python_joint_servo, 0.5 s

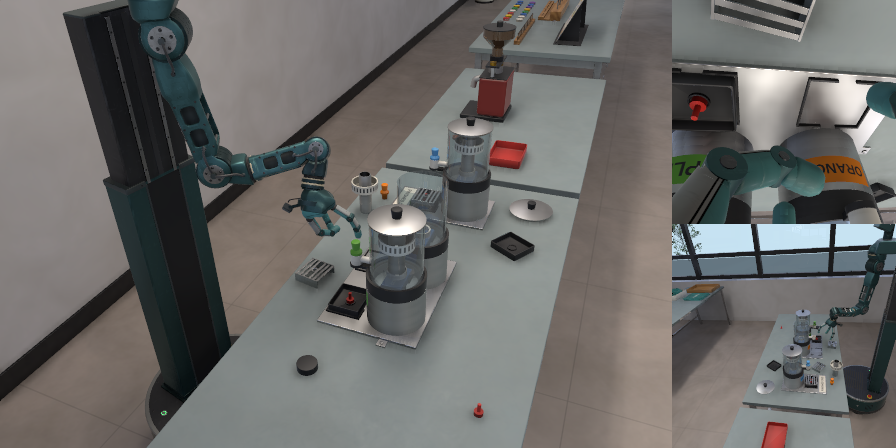R joints -41 4 99 -30 -114 -41, 380 185 139, 31 18 -93, 15 96 24, 86, tips 0 18 128, 59 34 153, -58 34 152. Torso joints 810. Base. Camera 1209 -819 1008, -54 65 -54, 79 61 -5
arm.servo_j([-0.724, 0.061, 1.736, -0.517, -1.982, -0.723])
arm.gripper.move(0.086)
arm.move_thumb(0.000, 0.018, 0.128)
arm.move_index(0.059, 0.034, 0.153)
arm.move_middle(-0.058, 0.034, 0.152)
torso.move(0.810)
base.move(0.000, 0.000, 0.000)

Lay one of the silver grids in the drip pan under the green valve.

arm.servo_j([-0.702, -0.036, 1.699, -0.176, -1.976, -0.019])
arm.move_thumb(0.000, 0.019, 0.125)
arm.move_index(0.058, 0.034, 0.153)
base.move(0.000, 0.000, -0.001)
